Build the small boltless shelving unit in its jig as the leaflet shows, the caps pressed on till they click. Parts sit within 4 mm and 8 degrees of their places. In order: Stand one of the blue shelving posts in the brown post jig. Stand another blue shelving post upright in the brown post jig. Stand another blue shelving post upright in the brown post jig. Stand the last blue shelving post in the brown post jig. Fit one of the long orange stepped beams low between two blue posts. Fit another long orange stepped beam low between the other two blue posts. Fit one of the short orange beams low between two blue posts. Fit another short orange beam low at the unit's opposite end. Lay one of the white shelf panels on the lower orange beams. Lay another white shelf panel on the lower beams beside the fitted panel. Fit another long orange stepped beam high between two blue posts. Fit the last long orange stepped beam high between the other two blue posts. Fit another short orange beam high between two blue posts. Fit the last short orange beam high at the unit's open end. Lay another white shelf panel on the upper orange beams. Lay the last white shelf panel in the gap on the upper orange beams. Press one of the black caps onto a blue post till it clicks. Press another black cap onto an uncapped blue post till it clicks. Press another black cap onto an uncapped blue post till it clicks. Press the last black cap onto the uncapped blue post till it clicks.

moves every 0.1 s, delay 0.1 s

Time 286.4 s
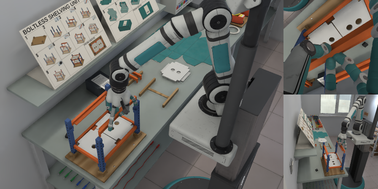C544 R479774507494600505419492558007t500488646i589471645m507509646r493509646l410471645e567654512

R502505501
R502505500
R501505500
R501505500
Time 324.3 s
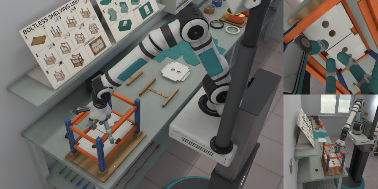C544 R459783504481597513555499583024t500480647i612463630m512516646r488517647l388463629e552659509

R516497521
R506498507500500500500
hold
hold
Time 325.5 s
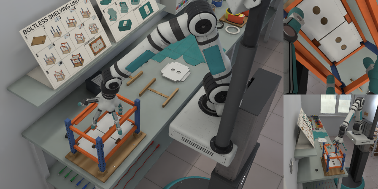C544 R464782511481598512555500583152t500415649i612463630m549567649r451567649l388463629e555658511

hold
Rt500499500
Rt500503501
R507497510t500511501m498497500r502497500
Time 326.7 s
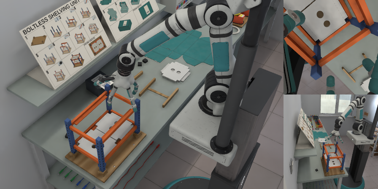C544 R483774542484598508556503583121t500429647i612463630m540554647r460555647l387463629e575653517

R531490548498500498500t500507500m493491500r506492500
R531493548t500507500m493491500r507491500
R531495548499501498500t500508500m493490500r507491500
R531497548499501498500t500508500m493490500r507491500
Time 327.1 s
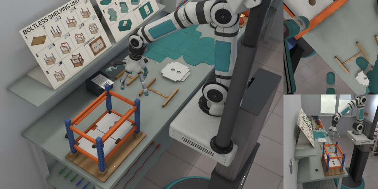C544 R495770562485599505556504583098t500438647i612463630m532544647r467545647l387463629e579653518

R531498549499500498500t500508500m493490496r507491498
R531499549499500498500t500509499m493490491r507490493
R532499549499500498500t500510500m493491489r507490490
R531501548499501498500t500511498m497496494r503495494
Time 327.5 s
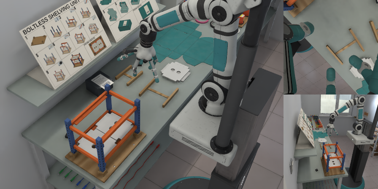C544 R507770580487599503556505583075t500447647i612463630m524533643r475535645l387463629e578653521

R531502548499501498500t500511495m498497495r503496494
R531505548499500498500t500511490r502497495
R531509547499500498500t500508492
R529517545499500498500t500504495
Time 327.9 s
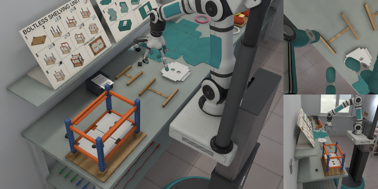C544 R520771601489599500556506582055t500461642i612463630m520527635r480528636l387463629e575654529

R527524543499500498500t500503496
R525532539499500499500t500503500i499501501m498497498r502497499l502500501
R523537535499501499500t500499500i501500500m500500499r500500501l499500500
R521541531t500500499m501501501r499501501
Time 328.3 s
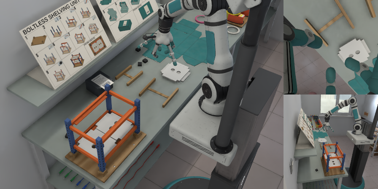C544 R532783621491600497557508582048t500467636i612464630m519525633r481525633l389464630e570661550

R519543529500500499500m501501501
R519545528500500499500t500501498r499501500
R519545527500500499500
R518545527500500499500
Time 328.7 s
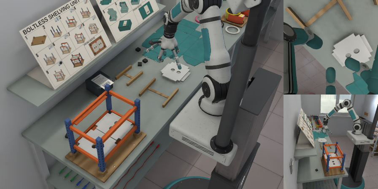C544 R539799633492600496557508582050t500466634i612464630m519526634r480527634l387463629e569669563

R518544526500500499500
R518545526500500499500
R518545527499500499500
R518544527
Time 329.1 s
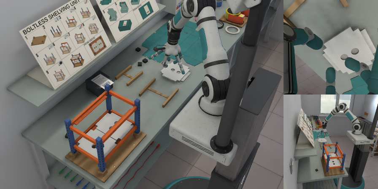C544 R548822646494600494557508582050t500467634i612464630m519526634r480527634l387464629e569688583

R518543526
R515537522500500499500
R512529516
R507516509
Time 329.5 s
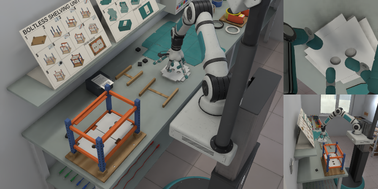C544 R555839657495600492557509582050t500467634i612464630m519526634r480527634l387464629e571704593

R503505503
R500499500
hold
hold
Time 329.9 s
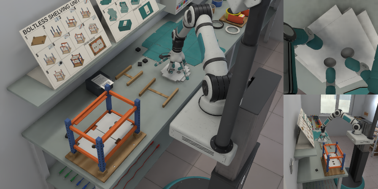C544 R556842659495600493557509582050t500467634i612464630m519526634r480527634l387464629e571706594

hold
hold
R499499497
hold
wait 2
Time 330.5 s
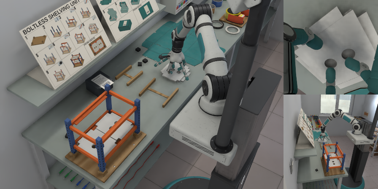C544 R556842658495600493557509582050t500467634i612464630m519526634r480527634l387464629e571706594

R500505499
R500511499
R500512499
R501508499t500502499m499499499r501499499
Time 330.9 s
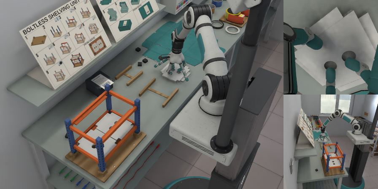C544 R555846658495600492557509582050t500467634i612464630m519526634r480527634l387464629e571708595

R501505498t500505499m497496499r503496499
R500502499501501501500t500508499m495494499r505493499
R500500500t500510499m494492499r507491499
R502500500500500500500m493491499r507491499
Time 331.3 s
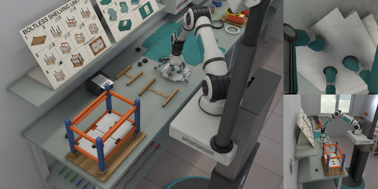C544 R555848658494600493558509581039t500473633i612464630m516522633r483522633l387464629e571709596

R502500501t500506500m497495500r503495500
Rt500505500m499501499r500501499
R501500500t500499500m498500499r502500499
R502501500t500500499i500500499m496498498r504498498l502500502
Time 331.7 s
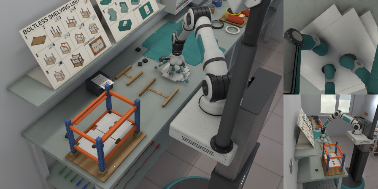C544 R556848659495600493558509581027t500481632i612464630m514517633r485517633l387464629e571710596

R502500501t500502498i497501503m495496497r505495497l506502505
R502500501t500504497i494502505m494495496r506495496
Ri493502505l506502505
Rt500502499i494502505m494497497l506502505
